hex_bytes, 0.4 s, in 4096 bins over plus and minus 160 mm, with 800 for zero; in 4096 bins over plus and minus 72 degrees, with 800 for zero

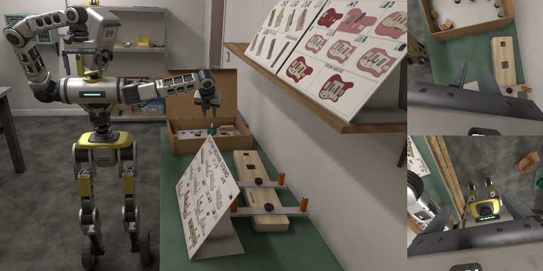R -462 271 1141, 0 100 0, -99 0 -13, 110. L 44 460 1224, 12 87 48, 97 0 -25, 34. Base. Camera 783, 2 42 91, 100 -4 0

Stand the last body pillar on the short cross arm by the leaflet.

800800800800800800000800800800800800800B1F4468017FF
